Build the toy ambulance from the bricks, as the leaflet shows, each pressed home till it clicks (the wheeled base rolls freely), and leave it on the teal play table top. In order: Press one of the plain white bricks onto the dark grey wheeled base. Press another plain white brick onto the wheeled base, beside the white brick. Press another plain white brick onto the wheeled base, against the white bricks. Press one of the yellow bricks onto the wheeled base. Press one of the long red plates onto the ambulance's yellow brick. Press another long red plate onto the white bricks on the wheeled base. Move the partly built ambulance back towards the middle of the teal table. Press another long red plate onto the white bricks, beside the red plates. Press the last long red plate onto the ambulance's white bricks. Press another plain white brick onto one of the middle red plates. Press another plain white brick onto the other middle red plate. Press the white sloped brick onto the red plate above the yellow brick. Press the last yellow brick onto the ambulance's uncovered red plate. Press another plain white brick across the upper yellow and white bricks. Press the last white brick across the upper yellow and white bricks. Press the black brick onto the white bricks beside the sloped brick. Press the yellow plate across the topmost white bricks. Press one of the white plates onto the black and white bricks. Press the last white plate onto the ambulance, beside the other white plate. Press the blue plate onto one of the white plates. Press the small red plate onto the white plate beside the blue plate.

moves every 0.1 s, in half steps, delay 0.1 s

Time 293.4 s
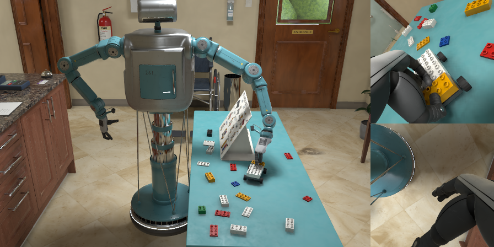C524 R390734767545555571465583457096t515488623i521606624m504606625e335630762 L595733658499600498539502592008t518469604i518436606m506455562e591635725

hold
L504506497500500500500
hold
L503508495
hold
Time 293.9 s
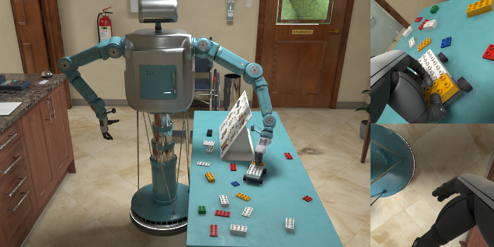C524 R391733766545555571465583457096t515488623i521606624m504606625e335630762 L595733657499600498539503592008t518469606i518437607m506455562e592634725

hold
L504508502
L504506502
L504504502
L502502501
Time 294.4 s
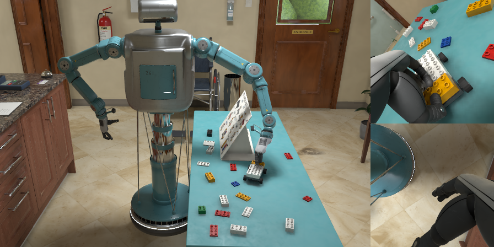C524 R391733767545555571465583457096t515488623i521606624m504606625e335630762 L595733657499600498539503592008t518469606i518438607m506455562e592634725

hold
L501504503502500501500
L502510510503500499500
L503512513504500497500
L503508513
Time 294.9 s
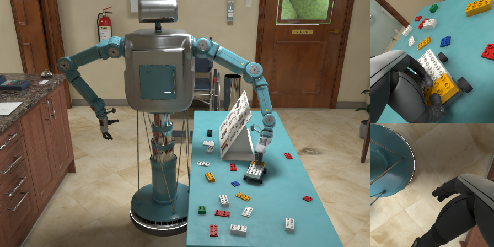C524 R391733767545555571465583457096t515488623i521606624m504606625e335630762 L595733658499600499539502592008t518469606i518438607m506455562e592633726

L499502506
L499496502
L497492501
hold
hold
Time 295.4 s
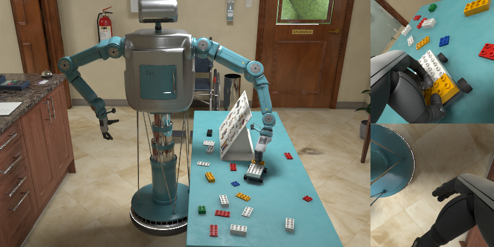C524 R391733766545555571465583457096t515488623i521606624m504606625e335630762 L595731659500600500539500592008t518469607i518438608m506455562e593631726

hold
L500504500t501491496
L500506500
L500506500
L500506500
L500510500
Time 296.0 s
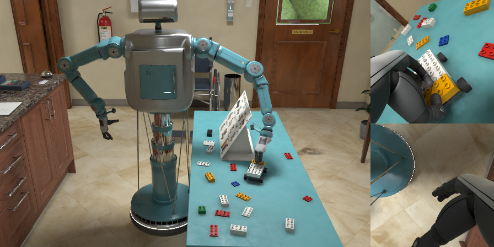C524 R391733766545555571465583457096t515488623i521606624m504606625e335630762 L595732659500600500539500592008t518469607i518438608m506455562e593632726

L499514502
L499522502
L501530503
L500536504
L501540507
